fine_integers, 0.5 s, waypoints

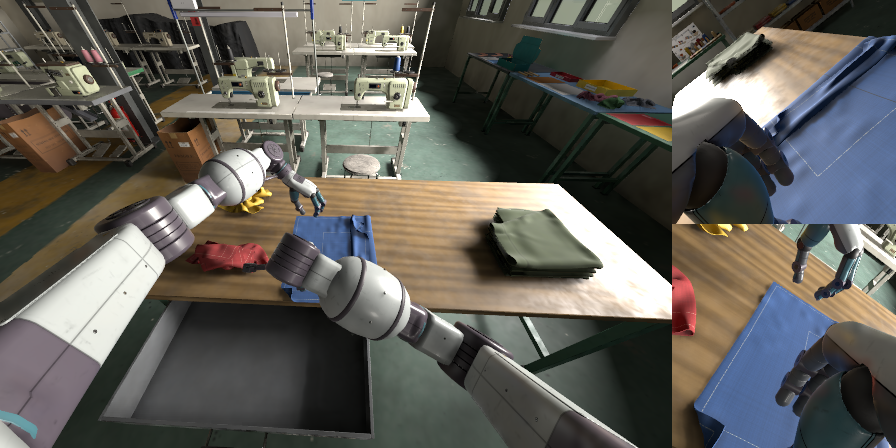R 546 94 886, -6 0 -100, 99 -8 -6, 45, tips 21 26 153, 30 91 155, 6 91 155. L 846 106 878, -3 -11 -99, 23 97 -11, 35, tips 21 -30 153, 30 -86 154, 6 -86 154. Base. Head 0 45. Camera 184 0 1470, 71 0 -71, 0 -100 0
54564,9366,88595,-22779,-21048,758,4476,2147,2562,15303,2980,9056,15462,592,9099,15470,84633,10618,87801,-3660,-31022,1726,3534,2134,-3019,15305,2988,-8588,15434,568,-8598,15430,0,0,0,3,7857

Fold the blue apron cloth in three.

54077,11236,88200,-25236,-18350,457,4500,2158,2535,15305,2978,9061,15459,594,9105,15466,85194,11513,87194,-4135,-30999,1144,3566,2150,-3021,15308,2984,-8659,15431,572,-8670,15424,-1,3,0,-3,7855
